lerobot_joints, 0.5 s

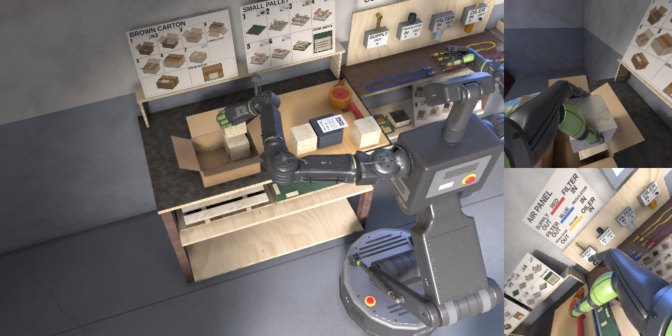R joints 4 53 26 129 -111 55 -88, 465 -299 321, 52 84 -15, 84 -54 -9, 96, tips 15 -12 123, 21 106 124, 4 106 125, -13 107 122, -28 104 102. L joints 109 77 -104 92 -138 76 -56, 543 593 240, 62 9 -78, 5 -100 -7, 83, tips 15 4 125, 21 -96 127, 4 -94 126, -13 -94 122, -28 -98 106. Torso joints 330. Base. Camera -742 839 1481, 62 -15 -77, -30 -95 -6
{"right_j1.pos": 4.1, "right_j2.pos": 52.5, "right_j3.pos": 26.5, "right_j4.pos": 128.9, "right_j5.pos": -111.3, "right_j6.pos": 55.0, "right_j7.pos": -88.3, "right_grip.pos": 100, "right_thumb_x.pos": 14.9, "right_thumb_y.pos": -11.9, "right_thumb_z.pos": 123.1, "right_index_x.pos": 21.1, "right_index_y.pos": 105.6, "right_index_z.pos": 124.2, "right_middle_x.pos": 3.9, "right_middle_y.pos": 106.2, "right_middle_z.pos": 125.3, "right_ring_x.pos": -12.6, "right_ring_y.pos": 106.7, "right_ring_z.pos": 121.6, "right_little_x.pos": -28.2, "right_little_y.pos": 104.4, "right_little_z.pos": 102.2, "left_j1.pos": 108.9, "left_j2.pos": 77.0, "left_j3.pos": -103.9, "left_j4.pos": 91.6, "left_j5.pos": -137.6, "left_j6.pos": 76.1, "left_j7.pos": -56.3, "left_grip.pos": 87, "left_thumb_x.pos": 15.4, "left_thumb_y.pos": 3.7, "left_thumb_z.pos": 124.9, "left_index_x.pos": 20.5, "left_index_y.pos": -95.5, "left_index_z.pos": 127.1, "left_middle_x.pos": 3.7, "left_middle_y.pos": -93.6, "left_middle_z.pos": 125.7, "left_ring_x.pos": -13.2, "left_ring_y.pos": -93.7, "left_ring_z.pos": 122.2, "left_little_x.pos": -28.1, "left_little_y.pos": -97.9, "left_little_z.pos": 105.7, "t1.pos": 329.8, "forward.pos": 0.0, "left.pos": 0.0, "turn_left.pos": 0.0}

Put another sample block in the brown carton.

{"right_j1.pos": 4.1, "right_j2.pos": 52.5, "right_j3.pos": 26.6, "right_j4.pos": 128.9, "right_j5.pos": -111.2, "right_j6.pos": 55.0, "right_j7.pos": -88.4, "right_grip.pos": 100, "right_thumb_x.pos": 14.9, "right_thumb_y.pos": -11.9, "right_thumb_z.pos": 123.1, "right_index_x.pos": 21.1, "right_index_y.pos": 105.6, "right_index_z.pos": 124.2, "right_middle_x.pos": 3.9, "right_middle_y.pos": 106.2, "right_middle_z.pos": 125.3, "right_ring_x.pos": -12.6, "right_ring_y.pos": 106.7, "right_ring_z.pos": 121.6, "right_little_x.pos": -28.2, "right_little_y.pos": 104.3, "right_little_z.pos": 102.2, "left_j1.pos": 105.2, "left_j2.pos": 79.3, "left_j3.pos": -105.3, "left_j4.pos": 76.9, "left_j5.pos": -136.7, "left_j6.pos": 59.0, "left_j7.pos": -62.8, "left_grip.pos": 72, "left_thumb_x.pos": 17.4, "left_thumb_y.pos": -45.2, "left_thumb_z.pos": 120.8, "left_index_x.pos": 19.5, "left_index_y.pos": -77.0, "left_index_z.pos": 129.1, "left_middle_x.pos": 4.7, "left_middle_y.pos": -79.6, "left_middle_z.pos": 123.9, "left_ring_x.pos": -12.2, "left_ring_y.pos": -87.7, "left_ring_z.pos": 122.2, "left_little_x.pos": -26.6, "left_little_y.pos": -96.3, "left_little_z.pos": 106.5, "t1.pos": 329.7, "forward.pos": 0.0, "left.pos": 0.0, "turn_left.pos": 0.0}
